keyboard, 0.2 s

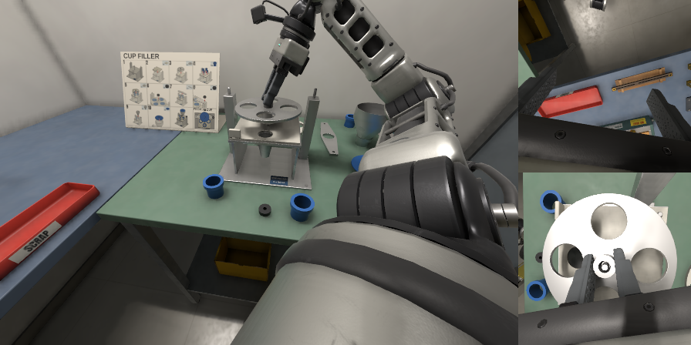R 21 134 445, -41 91 -4, -11 -1 99, 23. L -308 -17 -75, 0 100 0, -62 0 -78, 110. Base. Head -51 40. Camera 339, 0 64 77, 100 0 0

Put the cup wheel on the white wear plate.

R> f13 s1 x22
